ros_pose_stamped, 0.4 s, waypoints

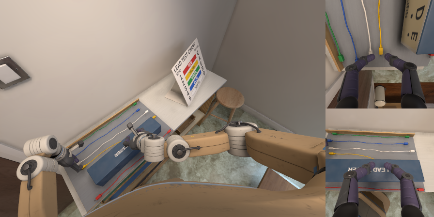R 372 76 166, 60 39 -70, 55 -84 0, 20, tips 0 -19 146, 0 18 147. L 321 352 70, 0 0 -100, -82 -57 0, 22, tips 0 20 146, 0 -19 146. Base. Camera 86 -13 738, 58 -12 -81, -20 -98 0
right_pose: {position: {x: 0.3721, y: 0.0759, z: 0.1661}, orientation: {x: -0.883, y: -0.263, z: -0.373, w: 0.110}}
right_gripper: {position: 0.0198}
right_thumb: {thumb_x: 0.0000, thumb_y: -0.0188, thumb_z: 0.1463}
right_index: {index_x: 0.0000, index_y: 0.0175, index_z: 0.1467}
left_pose: {position: {x: 0.3213, y: 0.3516, z: 0.0704}, orientation: {x: -0.885, y: 0.466, z: -0.001, w: 0.001}}
left_gripper: {position: 0.0219}
left_thumb: {thumb_x: 0.0000, thumb_y: 0.0195, thumb_z: 0.1458}
left_index: {index_x: 0.0000, index_y: -0.0190, index_z: 0.1464}
base: {forward: 0.0000, left: 0.0000, turn_left: 0.000}

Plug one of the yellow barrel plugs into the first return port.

right_pose: {position: {x: 0.3720, y: 0.0759, z: 0.1661}, orientation: {x: -0.883, y: -0.263, z: -0.374, w: 0.110}}
right_gripper: {position: 0.0203}
right_thumb: {thumb_x: 0.0000, thumb_y: -0.0186, thumb_z: 0.1457}
right_index: {index_x: 0.0000, index_y: 0.0179, index_z: 0.1468}
left_pose: {position: {x: 0.3187, y: 0.3486, z: 0.0632}, orientation: {x: -0.885, y: 0.465, z: -0.001, w: 0.003}}
left_gripper: {position: 0.0201}
left_thumb: {thumb_x: 0.0000, thumb_y: 0.0185, thumb_z: 0.1458}
left_index: {index_x: 0.0000, index_y: -0.0180, index_z: 0.1464}
base: {forward: 0.0000, left: 0.0001, turn_left: 0.000}
